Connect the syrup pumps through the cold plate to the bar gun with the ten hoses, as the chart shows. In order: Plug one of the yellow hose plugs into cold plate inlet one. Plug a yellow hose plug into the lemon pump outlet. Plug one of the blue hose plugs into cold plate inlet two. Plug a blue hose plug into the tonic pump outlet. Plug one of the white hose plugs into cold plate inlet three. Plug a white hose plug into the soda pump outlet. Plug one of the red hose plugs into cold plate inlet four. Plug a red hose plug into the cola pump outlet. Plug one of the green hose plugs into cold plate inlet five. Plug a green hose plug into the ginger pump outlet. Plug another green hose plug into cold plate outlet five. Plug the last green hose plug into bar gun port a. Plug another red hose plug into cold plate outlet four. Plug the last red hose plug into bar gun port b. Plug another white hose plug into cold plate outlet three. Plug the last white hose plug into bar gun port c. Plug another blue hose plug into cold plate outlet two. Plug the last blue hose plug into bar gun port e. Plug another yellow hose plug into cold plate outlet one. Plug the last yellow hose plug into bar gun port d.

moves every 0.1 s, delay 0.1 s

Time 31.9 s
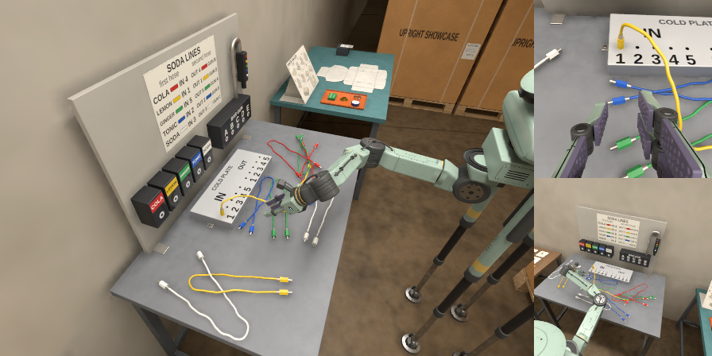C542 R506688421436571529537496593033e599666473

R537470486e504477500
R528476489e505474500
R518484493e504477498
R510493496e503486499
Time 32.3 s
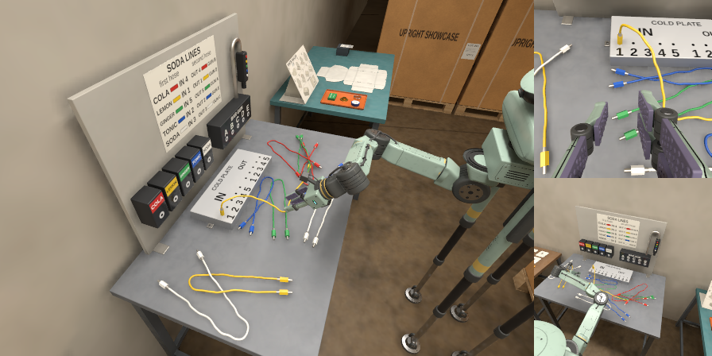C542 R522675415436571529537496593033e602657474

R504498498
hold
hold
B502501499
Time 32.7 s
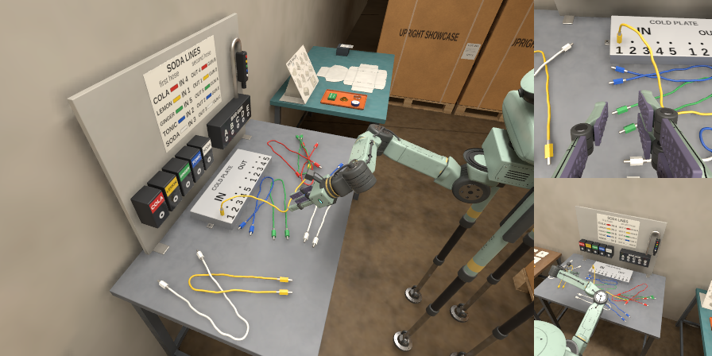C542 R524674414436571529537495593033e602653474

B509505497
B520510494
B531515490
B540520487
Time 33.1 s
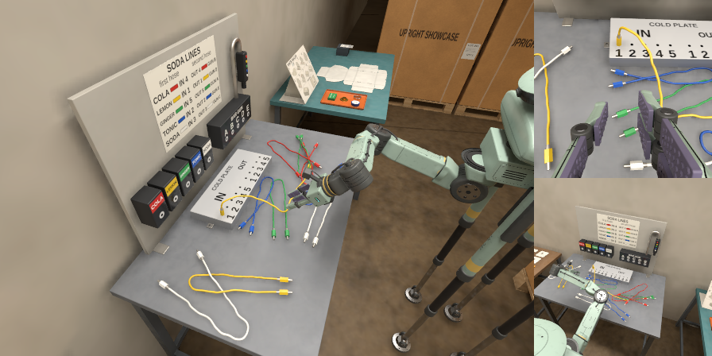C542 R521673415436571530538496592033e599653475

B547524484
B553526483
B557528482
B561530480
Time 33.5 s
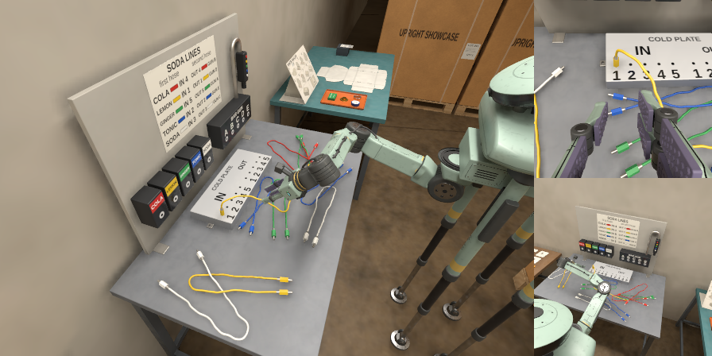C542 R499674423438572532542495591033e580653480

B562531480
B560530480
B557528481
B553526483
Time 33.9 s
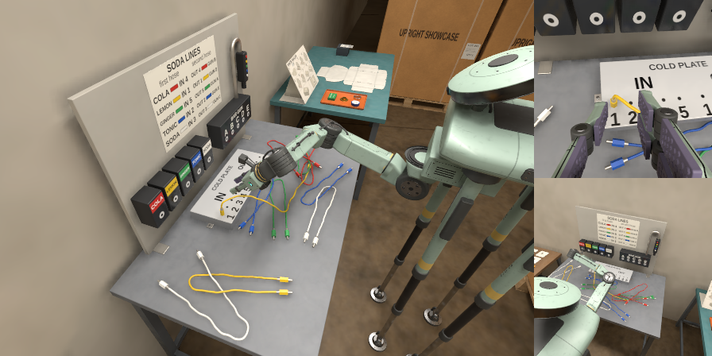C542 R471674436440572536547495588033e556653487

B546523485
B539519487
B528514491
B519509494
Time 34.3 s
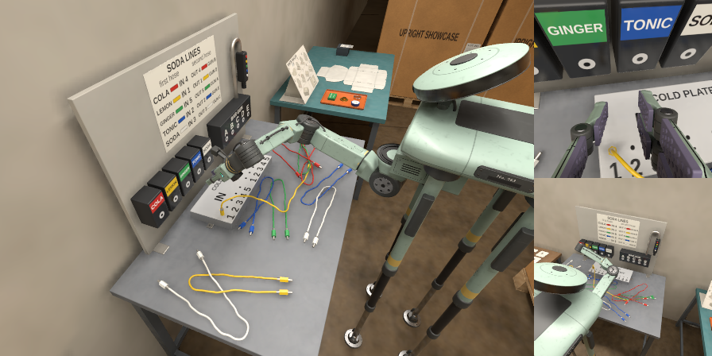C542 R448674448442572539551495586033e534653495

hold
hold
hold
hold
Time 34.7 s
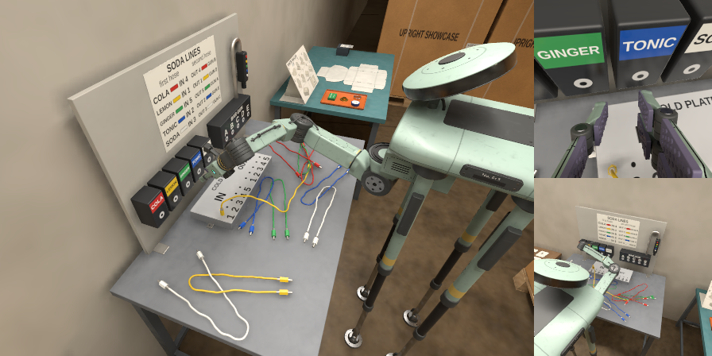C542 R445674450442572539552495585033e533653496

hold
hold
hold
hold
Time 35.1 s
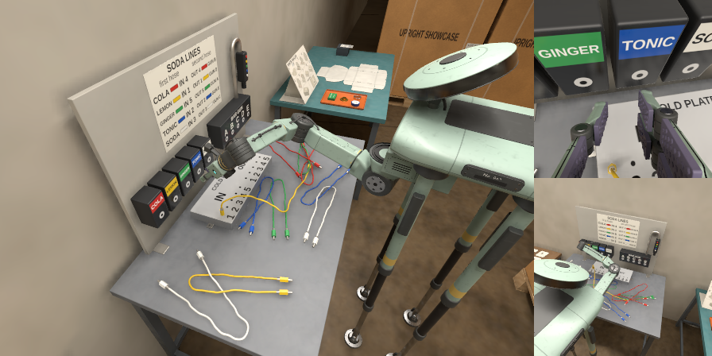C542 R446674450442572539552495585033e533653496

R505500502496505502500
R511500505490511504500e506496507
R520500509483519506500e513489513
R526501512478526508500e517488517
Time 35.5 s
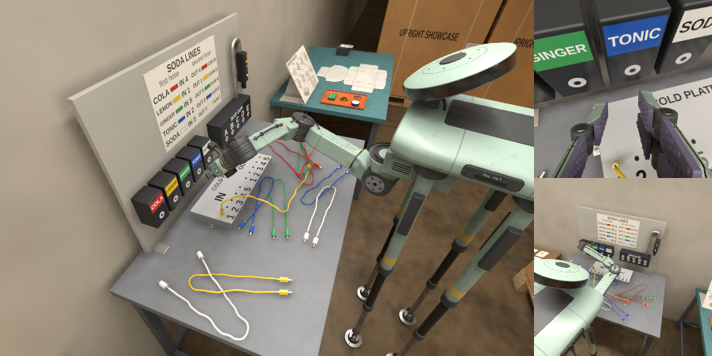C542 R449674451443573538561505579033e534653498

R529501513476530509500e520486518
R529502512477530508500e518492517
R529501512477531508500e520490517
R529502513477532507500e519494517
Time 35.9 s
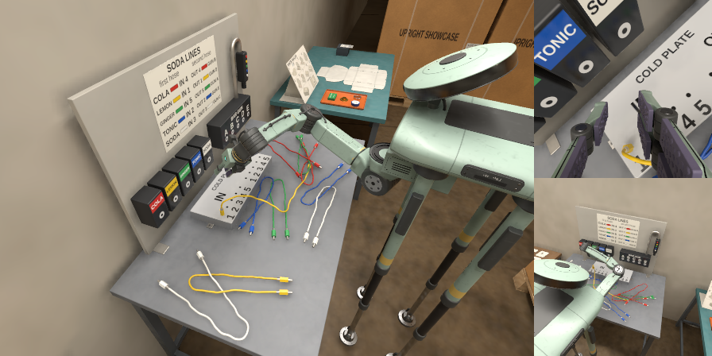C542 R462674457450579535586539534033e544647507

R529501513478532507500e519495516
R529502513479533507500e521493515
R529502513479534507500e520496515
R529501512480534506500e518500514
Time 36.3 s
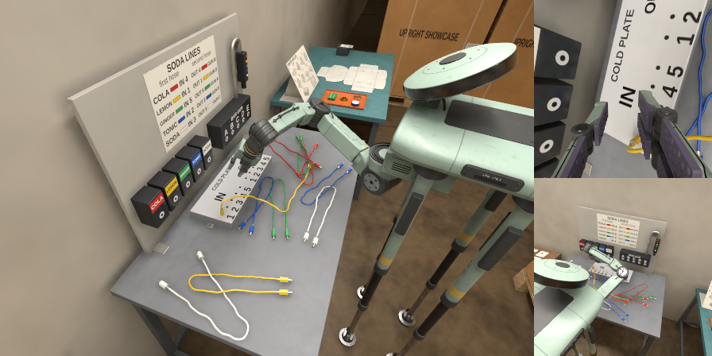C542 R474675462457584531584551479033e552645514

R529502513481535505500e523493514
R529502513482535505500e524492513
R529501512483534505500e521499513
R529501512483535505500e519505513
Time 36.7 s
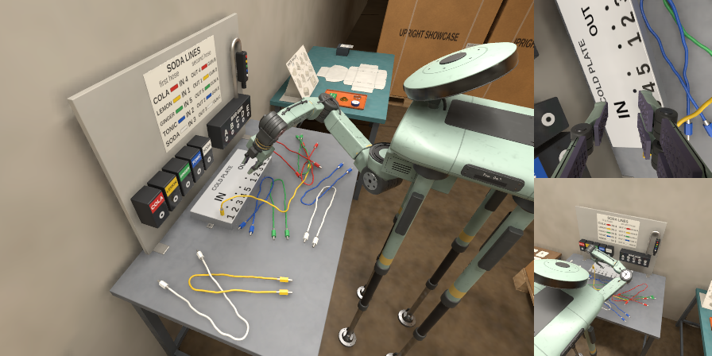C542 R485675467463589528561546435033e560644518

R529502513484537504500e524498512
R528502513485536503500e530487509
R529501513485537503500e531488509
R530501513486537503500e529495510
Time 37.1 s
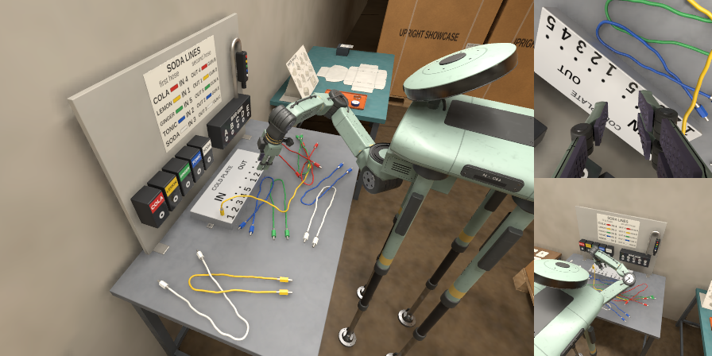C542 R497676472471593524515530406033e570642524

R530502513487538503500e527499510
R528502512488537502500e526499508
R528503512488538502500e528499507
R528505513489538501518e529499506
